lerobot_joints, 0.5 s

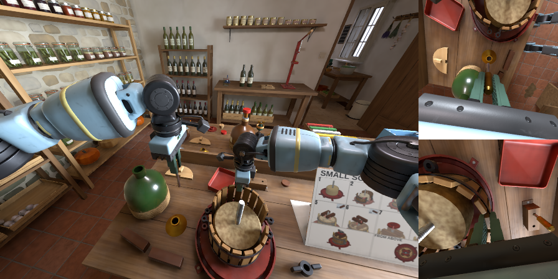R joints 112 25 -105 88 -89 76 -17, 526 -121 159, 1 -2 -100, 98 -18 1, 9. L joints 120 28 -83 101 101 -99 -27, 459 98 341, 0 0 -100, -98 19 0, 15. Torso joints 460. Base. Camera 168 0 635, 83 0 -57, 0 -100 0
{"right_j1.pos": 111.8, "right_j2.pos": 25.1, "right_j3.pos": -105.2, "right_j4.pos": 87.9, "right_j5.pos": -88.6, "right_j6.pos": 76.4, "right_j7.pos": -17.0, "right_grip.pos": 8, "left_j1.pos": 119.7, "left_j2.pos": 27.8, "left_j3.pos": -83.5, "left_j4.pos": 100.7, "left_j5.pos": 100.7, "left_j6.pos": -99.1, "left_j7.pos": -26.7, "left_grip.pos": 14, "t1.pos": 460.2, "forward.pos": 0.0, "left.pos": 0.0, "turn_left.pos": 0.0}

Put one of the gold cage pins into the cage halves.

{"right_j1.pos": 111.4, "right_j2.pos": 24.8, "right_j3.pos": -105.3, "right_j4.pos": 88.6, "right_j5.pos": -88.6, "right_j6.pos": 76.4, "right_j7.pos": -16.0, "right_grip.pos": 0, "left_j1.pos": 119.7, "left_j2.pos": 27.8, "left_j3.pos": -83.4, "left_j4.pos": 100.8, "left_j5.pos": 100.7, "left_j6.pos": -99.1, "left_j7.pos": -26.6, "left_grip.pos": 0, "t1.pos": 460.3, "forward.pos": 0.0, "left.pos": -0.2, "turn_left.pos": 0.0}
